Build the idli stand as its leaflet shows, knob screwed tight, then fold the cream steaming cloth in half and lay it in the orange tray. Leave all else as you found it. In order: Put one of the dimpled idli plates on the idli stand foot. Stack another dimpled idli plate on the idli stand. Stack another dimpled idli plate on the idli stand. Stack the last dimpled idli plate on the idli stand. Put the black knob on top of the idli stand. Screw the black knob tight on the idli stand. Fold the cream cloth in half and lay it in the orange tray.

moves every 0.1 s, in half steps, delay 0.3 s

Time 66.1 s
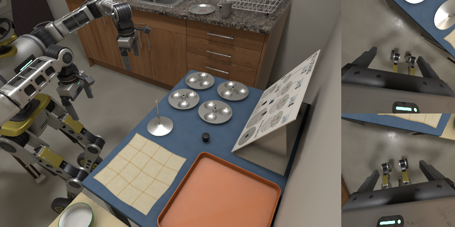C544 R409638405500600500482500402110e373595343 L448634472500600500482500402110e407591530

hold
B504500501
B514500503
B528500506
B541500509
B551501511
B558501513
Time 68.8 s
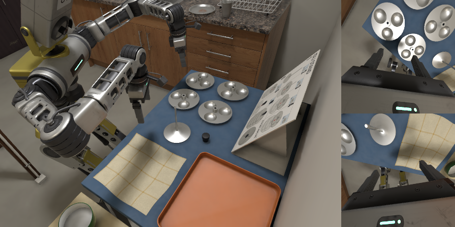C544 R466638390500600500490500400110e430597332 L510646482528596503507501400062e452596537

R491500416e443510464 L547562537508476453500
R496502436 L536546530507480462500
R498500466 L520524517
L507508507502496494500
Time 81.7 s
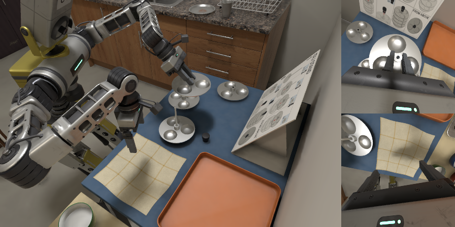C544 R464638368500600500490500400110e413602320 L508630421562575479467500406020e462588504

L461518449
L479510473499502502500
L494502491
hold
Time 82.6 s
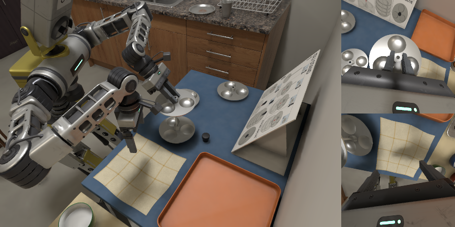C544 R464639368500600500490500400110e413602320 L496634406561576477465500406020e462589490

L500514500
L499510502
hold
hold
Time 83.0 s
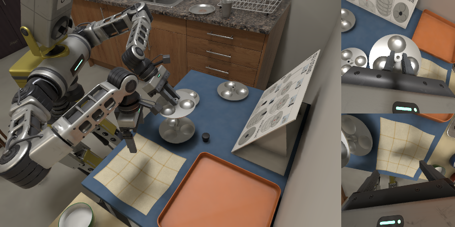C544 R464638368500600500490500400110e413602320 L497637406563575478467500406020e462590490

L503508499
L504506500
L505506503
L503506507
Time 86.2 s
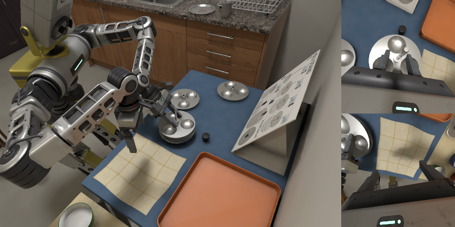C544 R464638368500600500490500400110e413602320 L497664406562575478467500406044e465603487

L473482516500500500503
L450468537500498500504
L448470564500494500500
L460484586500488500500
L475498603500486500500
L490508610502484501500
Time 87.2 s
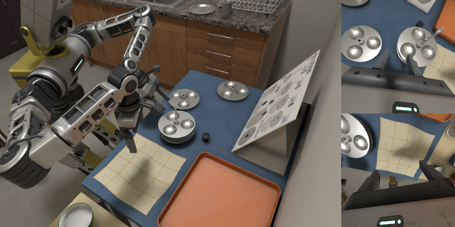C544 R464638368500600500490500400110e413602320 L486659436564575486480500402048e463597511

L555510570502484501500
L545506552502488501500
L525504528500492500500
L509502508
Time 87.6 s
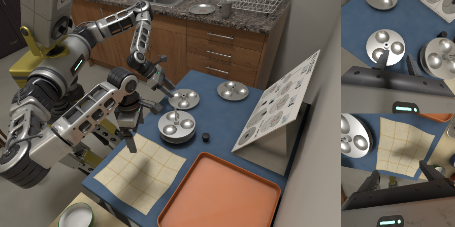C544 R464638368500600500490500400110e413602320 L497662455565576495492500400048e459599526

hold
hold
hold
hold
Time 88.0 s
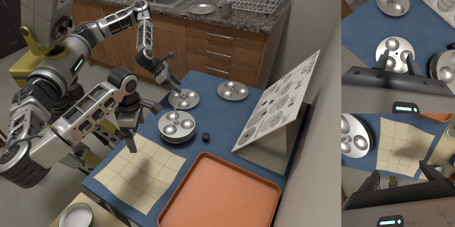C544 R464639368500600500490500400110e413602320 L500662458565576497495500400048e458600528

L509518501500500500497
L517538499500500500493
L519550500
L517546499500500500495e509522486
L514540500e506516490
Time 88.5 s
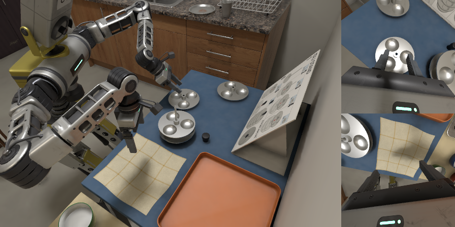C544 R464638368500600500490500400110e413602320 L501665458565576497496500400041e459602528

L510532499
L504520500
hold
hold
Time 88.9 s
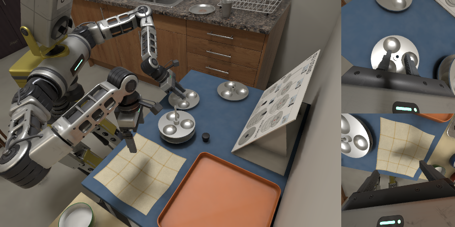C544 R464639368500600500490500400110e413602320 L505675458565576497496500400036e460606526

L500500500500500500464
hold
hold
hold
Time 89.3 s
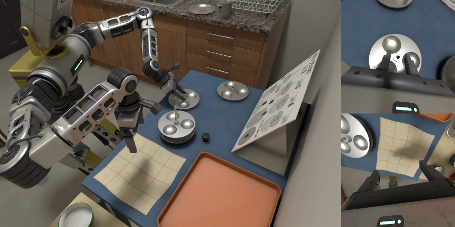C544 R464639368500600500490500400110e413602320 L505676458565576497496500400024e460607526

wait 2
L499464497500502500500
L498428492500504500500
L497406482500506500500
L497402472500510500500
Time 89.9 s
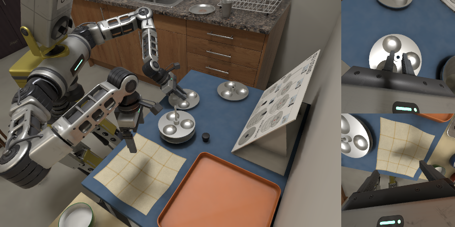C544 R464639368500600500490500400110e413602320 L505676458565576497495500400020e460605526

L495398464500514500500
L493400462501514498500
L494402461501514498500
L493406455500516500500
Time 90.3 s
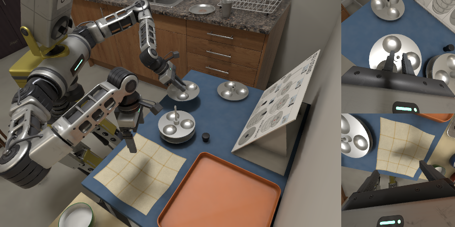C544 R464639368500600500490500400110e413602320 L504655453565576493489500401020e458594526

L490420437500524500500e495460471
L488440419498530499500
L483472404498532499500
L481500398500534500500
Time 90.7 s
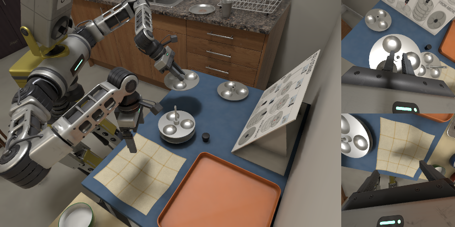C544 R464639368500600500490500400110e413602320 L502633442563576484474501403020e456585522

L481518396500536500500
L480522397500536500500
L482522413500530500500
L488516433498522499500
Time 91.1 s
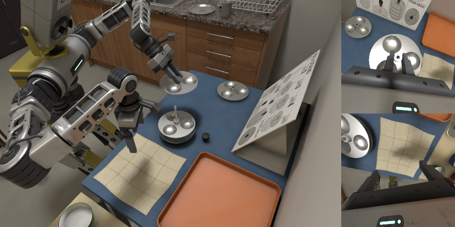C544 R464638368500600500490500400110e413602320 L499630423558576470454501411020e460585509

L494508465498512499500
L498502489
hold
hold
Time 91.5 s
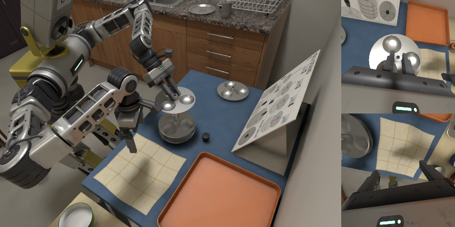C544 R464639368500600500490500400110e413602320 L496634406551576459437501423020e462588500

L501508503
L501516503
L502518501
L500516500
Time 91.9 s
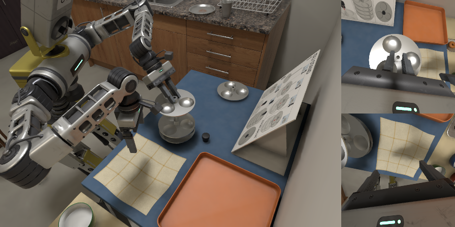C544 R464638368500600500490500400110e413602320 L496636406551575459437500423020e462589500

hold
hold
hold
hold
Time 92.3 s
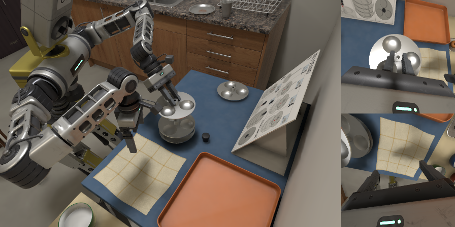C544 R464639368500600500490500400110e413602320 L496638406551575459437500423020e463590500

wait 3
L500524500
L500550500
L498564499
L500562500e507526493
L500552500e504518493
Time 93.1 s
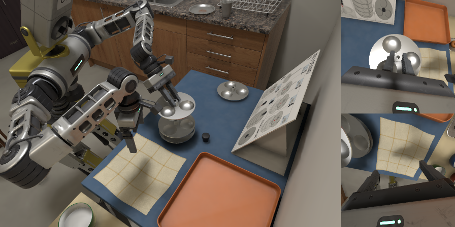C544 R464638368500600500490500400110e413602320 L496642406551576459437500423020e463593500

L499538502e503514495
L499520502e502510497
L500506500500498500524
hold
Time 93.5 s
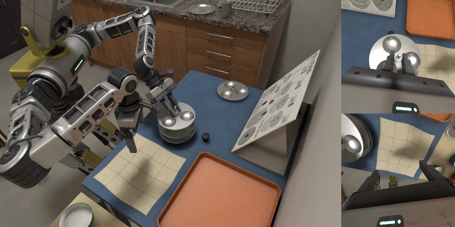C544 R464639368500600500490500400110e413602320 L496654406551575459437501423020e465597499

L500500500500500500500
hold
hold
hold
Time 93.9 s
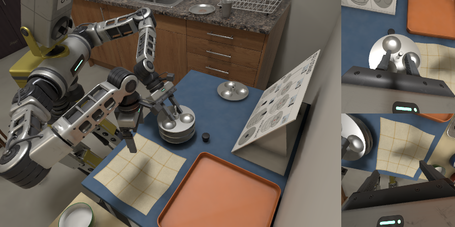C544 R464638368500600500490500400110e413602320 L496656405551575459437500422044e465598498

L483482523
R506500502500500500495 L471466550500496500504
R531500510500506500500 L483466575500492500500
R564500519500512500493 L508478588500488500500
R587502527500516500500 L534492592500484500500
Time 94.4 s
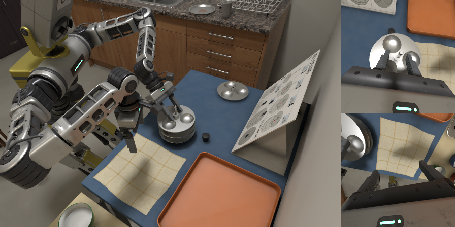C544 R464639368500600500490500400110e413602320 L493653409551575459437500422044e464595503

R596506532500518500492 L550502589500484500500
R596514535500520500500 L564508578502484501500
R595522537498522499491e566494563 L574512570502484501500
R589534542499524497500e561498565 L582516561500486500500
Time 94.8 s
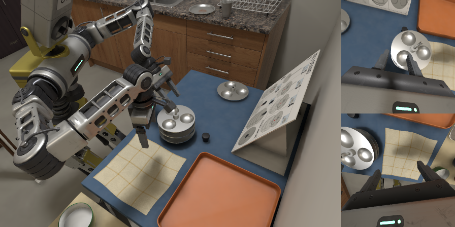C544 R481639373499600500480500402091e427600329 L498650430556575465446500416048e460594519

R583542545499526497491 L586518555500486500500
R577552546500528500500 L588518551500486500500
R574556547501528498491 L588518551500486500500
R574558547499528497500 L588518551500486500500
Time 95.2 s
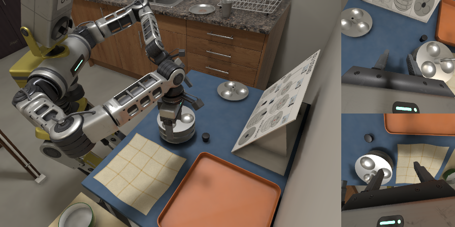C544 R500646382499600500463500407073e440600343 L515653444559576471456500410048e459598526

R572556548498526499494 L587516550500488500500
R560548540500522500500 L587516550500488500500
R546536529501518498500 L587518550498486499500
R526520514 L587516550499486497500
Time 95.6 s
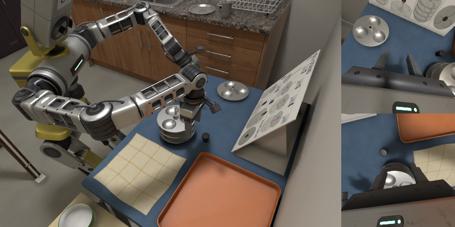C544 R516658392499600500445499417058e451606362 L535657455561576477465500406048e460602525

L585516549501488498500
L571514540500490500500
R500500500 L553510529500492500500
L528504515
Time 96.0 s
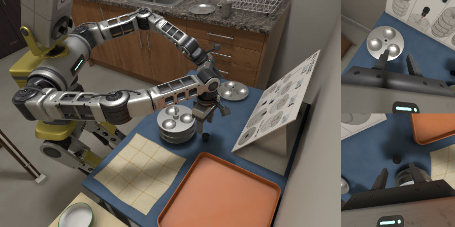C544 R522663396500600500438500421058e454609372 L553661466563576483474500403048e463608519

L508502505
hold
hold
R504522498500502500496 L508520498501498498497
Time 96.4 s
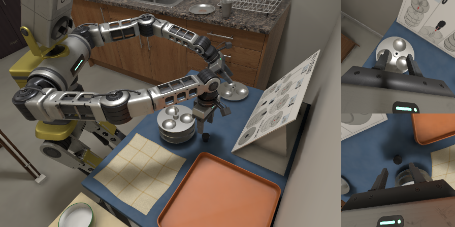C544 R522663396500600500438500421058e454609372 L561662470564576486478500402048e464611514

R505546496498502499490 L517538496501498498492
R505556496 L519550493
R502552497500500500496 L518546495498500499496
R501544498 L514540497
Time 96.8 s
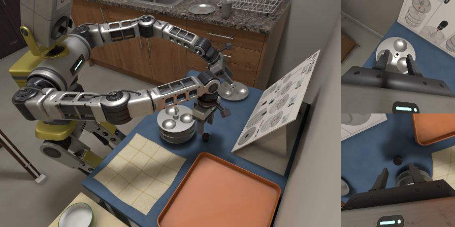C544 R523669396500600500438500422048e454612373 L563668470564575487479501402040e465613512

R500536500 L511532498
R500520500 L506518499
R500508500
hold
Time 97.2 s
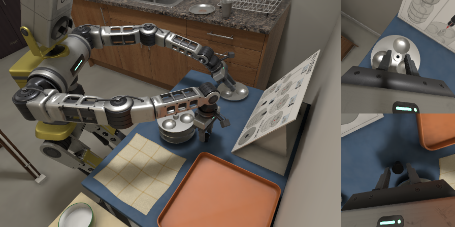C544 R523677395500600500438500422044e454616373 L566675469565575486479500402036e466620506

R500498500500500500460 L500500500500500500464
R500498500500500500460
R500500500500500500460
R500500500500500500490
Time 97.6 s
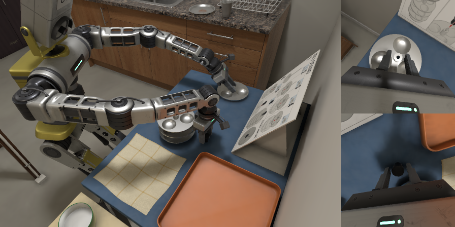C544 R523678395500600500438500422042e454617374 L566676469565575486479500402036e466620505

R500500500500500500490
R500500500500500500490
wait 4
R500464500 L493464493
R501426498 L482430484500498500500
R494400491500496500500 L462418467500496500500
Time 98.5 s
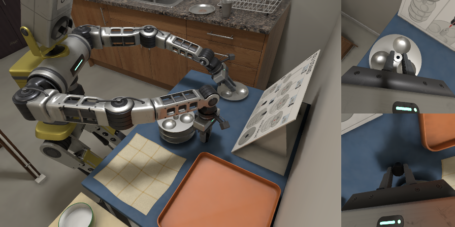C544 R523678395500600500438500422029e454617374 L566676469565575486479500402021e466620505

R486400481500490500500 L442434449502494501500
R475408461500480500500 L434440439502492501500e495440508
R465422443500472500500 L431442437500492500500e493440500
R457438430501468503500 L429444436500492500500
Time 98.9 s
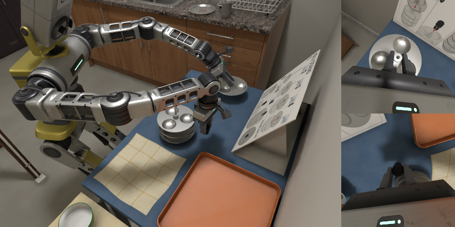C544 R521657392500600500442500419029e454608370 L556660460565575489482501402021e465609511

R454452426501464503500 L429444436500492500500
R454458423500462500500 L431442437500494500500
R455460424500464500500 L431444437499494502500
R462466436499470502500 L431444437499492502500
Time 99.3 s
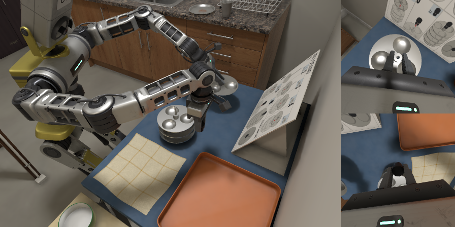C544 R513645379500600500461500408029e447601353 L543649448566575492487501401021e463597509

R472474451499476502500 L431446437500492500500
R484486473500486500500 L431446437500492500500
R494494491500496500500 L427450435500492500500
L425466431500494500500
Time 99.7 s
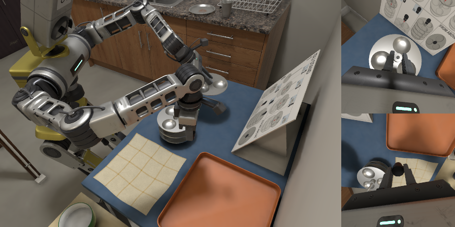C544 R505638366500600500483500401029e439598342 L528637435566575496493500400021e462588502

L423484430500494500500
L422504429500494500500
L422520432500494500500
L435524442500496500500
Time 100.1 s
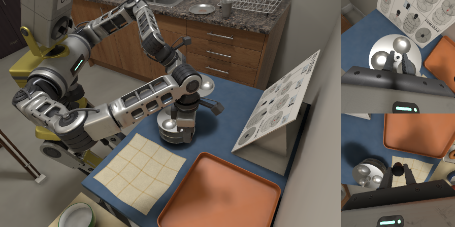C544 R504637365500600500485500401029e438598341 L512629420566575499498500400021e459582491

L451522457500498500500
L474514477
hold
hold
